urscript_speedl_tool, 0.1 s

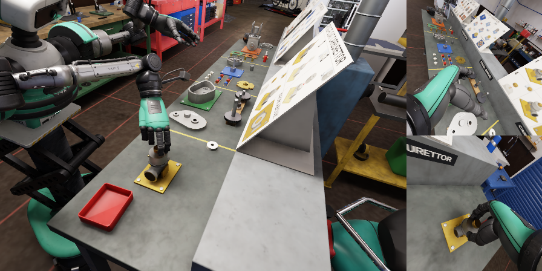R -85 423 478, -1 100 -1, 31 -1 -95, 37, tips 14 23 124, 24 72 125, 6 78 127, -10 40 66, -22 39 60. L -35 230 865, 71 46 -52, -53 -13 -84, 96, tips 15 12 123, 21 -106 124, 4 -106 125, -13 -107 122, -28 -104 102. Camera 537, 6 62 78, 100 -9 0

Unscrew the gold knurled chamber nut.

speedl(in_tool([-0.015, 0.109, 0.006, 0.00, 0.00, 0.01]), a=5) # right
rq_move(170) # right
set_thumb([0.000, 0.000, 0.000]) # right
set_index([0.001, 0.017, 0.004]) # right
set_middle([0.004, -0.011, -0.006]) # right
set_ring([0.000, 0.000, 0.000]) # right
set_little([0.000, 0.000, 0.000]) # right
speedl(in_tool([-0.001, -0.005, -0.003, 0.00, 0.00, 0.00]), a=5) # left
rq_move(0) # left
set_thumb([0.000, 0.000, 0.000]) # left
set_index([0.000, 0.000, 0.000]) # left
set_middle([0.000, 0.000, 0.000]) # left
set_ring([0.000, 0.000, 0.000]) # left
set_little([0.000, 0.000, 0.000]) # left
